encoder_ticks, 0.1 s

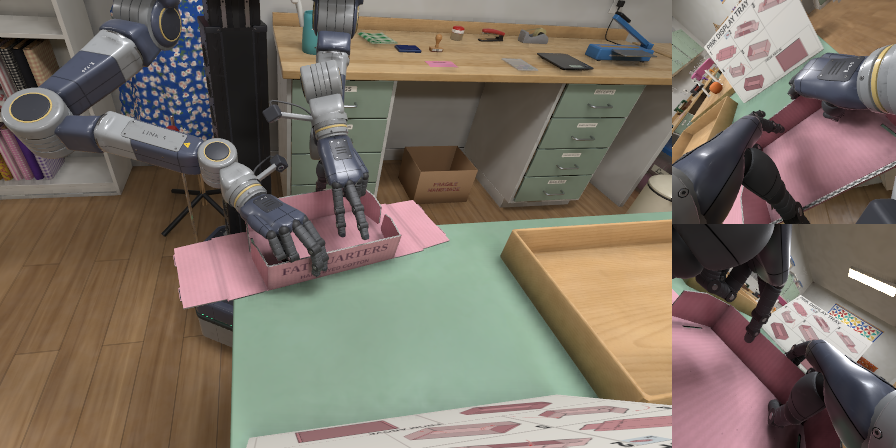R joints 43 66 -102 96 -6 -35 79, 605 -60 832, 53 21 -82, 75 32 57, 54, tips 16 13 120, 23 82 125, 6 82 125, -10 40 66, -21 39 60. L joints -24 34 -5 101 -16 -97 21, 519 29 859, 8 0 -100, -100 2 -8, 96, tips 13 31 114, 24 -106 124, 4 -153 102, -10 -40 66, -22 -39 59. Torso joints 470. Base. Camera 1032 -237 1310, -68 36 -64, 41 91 8
2538,2803,884,3135,1977,1653,2944,54,16,13,120,23,82,125,6,82,125,-10,40,66,-21,39,60,1774,2436,1992,3193,1870,948,2287,96,13,31,114,24,-106,124,4,-153,102,-10,-40,66,-22,-39,59,470,0,0,2048

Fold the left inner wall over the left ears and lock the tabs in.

2538,2790,876,3120,1973,1671,2947,63,15,1,120,23,74,125,6,83,125,-9,39,65,-21,39,60,1781,2486,2008,3130,1897,915,2273,96,13,31,113,24,-106,124,4,-153,102,-10,-40,67,-21,-39,59,469,0,0,2048
